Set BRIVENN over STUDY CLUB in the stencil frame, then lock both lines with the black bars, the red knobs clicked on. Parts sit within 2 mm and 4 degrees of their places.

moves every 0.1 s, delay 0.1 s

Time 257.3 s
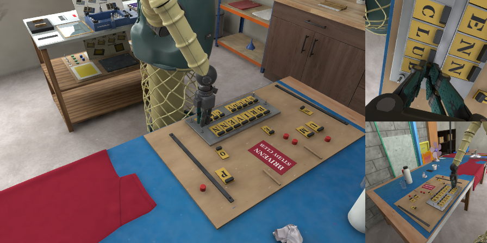C540 R526700493500600500554500416021e466540500

hold
hold
hold
hold
R500496500
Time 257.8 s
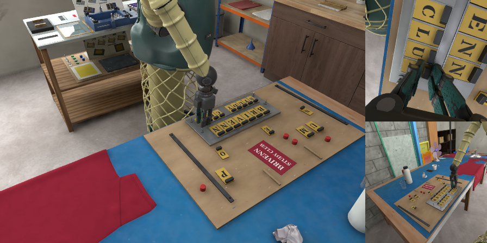C540 R526701493500600500554500416022e466540500

R500492500
R499488498500502500500
R499486494500506500506
R498488484500513500500
R497492474500521500500e491500502
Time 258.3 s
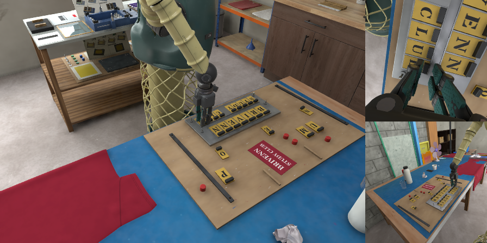C540 R525695491500600500548500413028e460537503

R495496463500529500500e495503498
R493499456500534501500e500504496
R493500454500536501500e505505495
R494500453499537500500e507504495
R494499453499537500500e510504494
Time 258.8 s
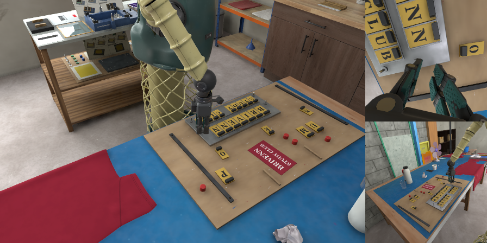C540 R522694468500600501490501401028e459540501

R493500453499537500500e512505494
R493500453499537500500e513507493
R493501455499535501500e515507492
R495501462499530501500e515507492
R496503471499524500500e513507493
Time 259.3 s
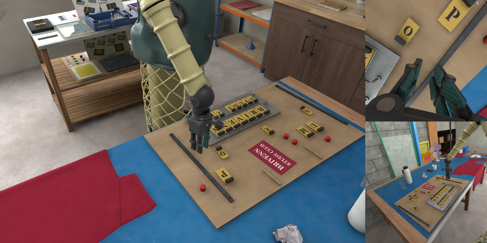C540 R518694441500600501425500434028e466544496

R497503482499515500500e509505495
R499503491499507500500e506503497
Re503501499
hold
R500499501
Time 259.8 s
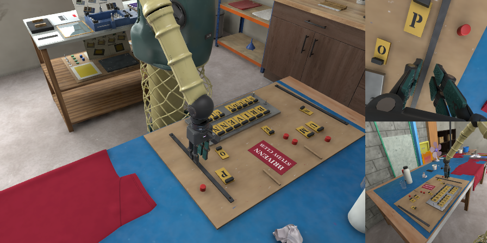C540 R518696435500600500416500446028e468546495

hold
hold
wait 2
R500499502
hold
hold
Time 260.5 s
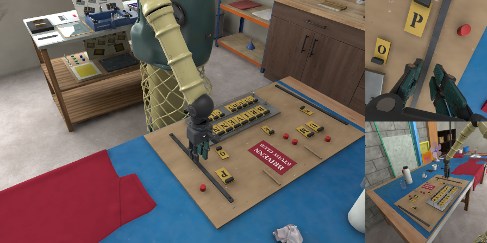C540 R518695436500600500416500446028e468546495

hold
R501507500
R501514500
R501518500
R500518500
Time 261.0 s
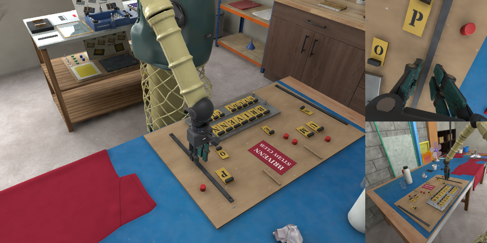C540 R518701436500600500416500446028e470549493

R500514500
R501509501500500500500
R501504501
hold
hold
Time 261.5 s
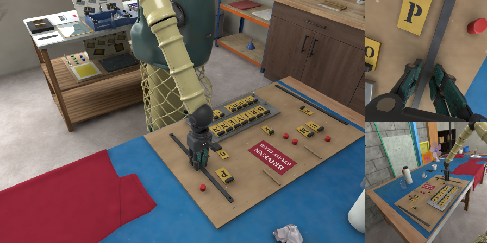C540 R518705436500600500416500446028e472551491

R500501500500500500490
R500501500500500500490
R500501501500500500478
hold
hold
hold
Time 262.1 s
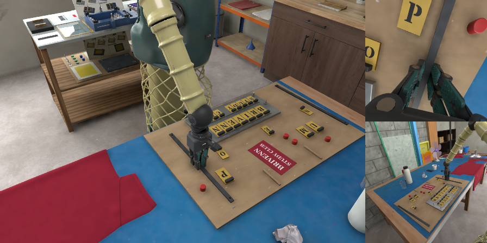C540 R518705436500600500416500446016e472551491

hold
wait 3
R501497500
R501492500
R501484501500499500500
R502478504500498500500
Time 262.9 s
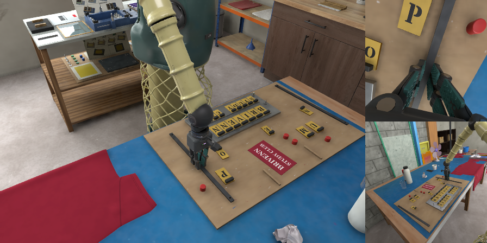C540 R518703436500600500416500446016e471549492

R507477512500494500500
R513479520500488500500
R520484529500482500500e498487511
R525489537501478500500e501489509
R527494541501475500500e506491507
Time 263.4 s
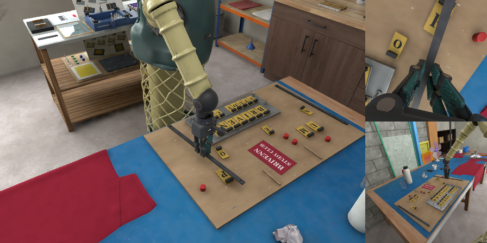C540 R525693446500600500430500428016e470541498

R528498543500473500500e508493505
R528499543500473500500e510495504
R528499543501474500500e512496504
R528499543501474500500e513497503
R529499543500474499500e514497503
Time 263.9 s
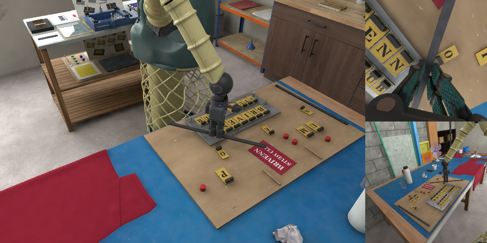C540 R540692470500600500475500403016e478537502

R529499543500474499500
R528499543501473500500
R528499543501473500500
R528500542501474499500e518501501
R526500539501476499500e517502500
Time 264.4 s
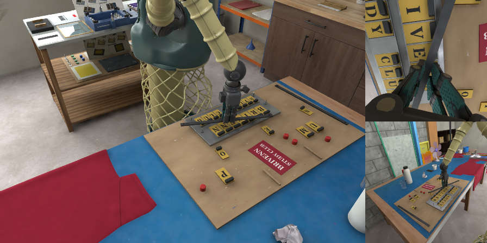C540 R557692496500600500531500405016e490536504

R522500535501479500500e517503500
R516502526500485500500e514503500
R511504515500491499500e511504499
R505505507501496499500e506504498
R501504502
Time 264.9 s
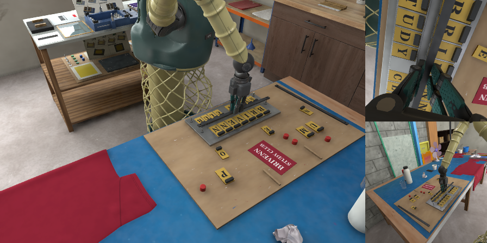C540 R565694508500600500554500416016e498537504

R500502500500500500500
hold
hold
R501501501
R501503501
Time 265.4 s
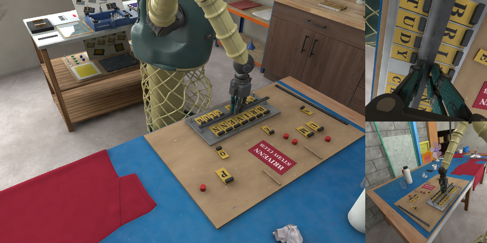C540 R565695508500600500554500416016e499537504

R501504500
R501504500
R500503500
R499502500
R500501499
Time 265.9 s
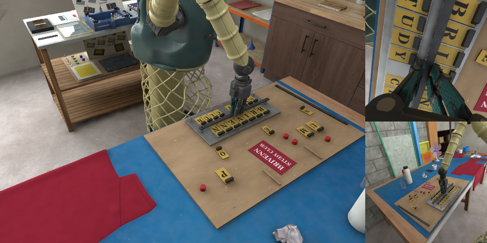C540 R565697508500600500554500416016e501538504

R501500499
R502500501
R501501502
R500501502
R499500502
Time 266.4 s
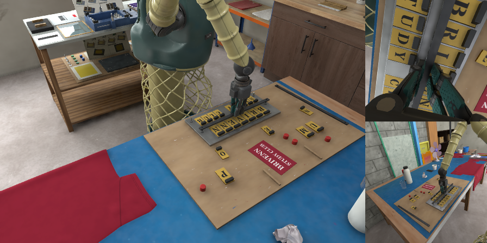C540 R565698508500600500554500416016e502538504

R499501500
R500502499
hold
hold
hold
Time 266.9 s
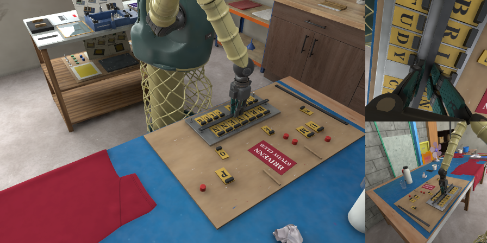C540 R565698508500600500554500416016e502539504

R500502501
R500504500
R501505500
R500505500
R500504500
